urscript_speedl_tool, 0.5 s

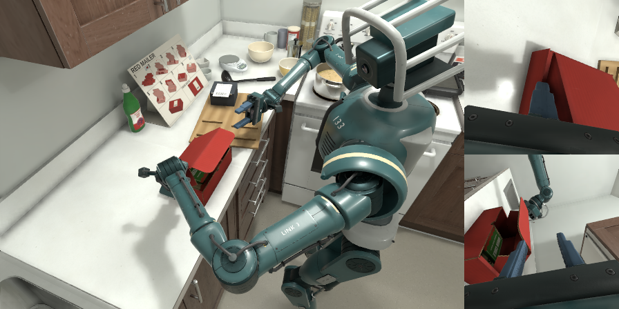R 5 591 812, -64 -10 -76, 9 -99 5, 52. L -203 700 604, -14 85 50, 34 -44 83, 0. Base. Camera 788, -2 69 73, 100 3 0

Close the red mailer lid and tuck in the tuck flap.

speedl(in_tool([0.029, 0.020, 0.037, 0.10, -0.36, 0.03]), a=5) # right
rq_move(135) # right
speedl(in_tool([0.000, 0.000, 0.000, 0.00, 0.00, 0.00]), a=5) # left
rq_move(255) # left
set_base([0.000, 0.000, 0.000])
